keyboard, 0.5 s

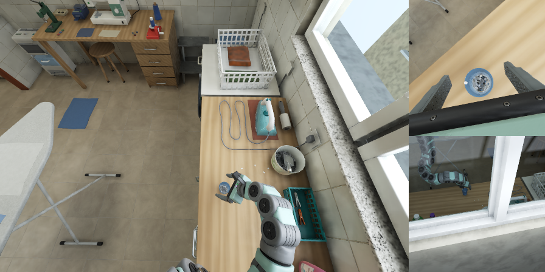R 97 800 139, -43 87 25, 52 1 86, 101. Base. Camera 889, 0 89 46, 100 0 0

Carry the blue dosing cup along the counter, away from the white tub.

> a2 f40 w1 i1 x48
